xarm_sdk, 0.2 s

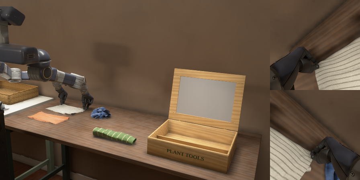R 675 -48 840, -23 0 -97, 97 1 -23, 0, tips 15 38 125, 23 45 124, 6 50 126, -10 43 56, -22 41 51. L 673 183 841, -23 0 -97, -97 -1 23, 0, tips 15 -38 126, 17 -51 126, 7 -45 62, -10 -43 56, -22 -42 51. Base. Camera -999 -1355 1538, 86 45 -25, 47 -88 2
right.set_servo_cartesian([675.3, -47.5, 840.4, -166.5, 0.1, 90.6])
right.set_gripper_position(0)
right.move_thumb(14.8, 38.2, 125.0)
right.move_index(22.6, 44.9, 123.8)
right.move_middle(6.1, 49.6, 126.2)
right.move_ring(-9.9, 42.6, 56.1)
right.move_little(-21.6, 41.4, 50.9)
left.set_servo_cartesian([673.2, 183.1, 841.0, 166.4, -0.1, -89.4])
left.set_gripper_position(0)
left.move_thumb(15.0, -38.1, 125.5)
left.move_index(16.7, -51.1, 125.5)
left.move_middle(6.6, -45.1, 62.4)
left.move_ring(-10.1, -43.4, 55.6)
left.move_little(-21.9, -41.8, 50.8)
base.move(0.0, 0.0, 0.0)

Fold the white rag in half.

right.set_servo_cartesian([678.4, -47.2, 841.3, -167.5, 0.0, 90.6])
right.set_gripper_position(64)
right.move_thumb(14.8, 30.2, 124.0)
right.move_index(24.6, 62.9, 125.8)
right.move_middle(7.1, 63.6, 126.2)
right.move_ring(-9.9, 41.6, 60.1)
right.move_little(-20.6, 39.4, 56.9)
left.set_servo_cartesian([676.1, 183.2, 841.8, 167.9, -0.2, -89.4])
left.move_thumb(15.0, -36.0, 122.5)
left.move_index(15.7, -59.1, 125.5)
left.move_middle(6.6, -44.1, 70.4)
left.move_ring(-10.1, -42.4, 60.6)
left.move_little(-20.9, -40.8, 53.8)
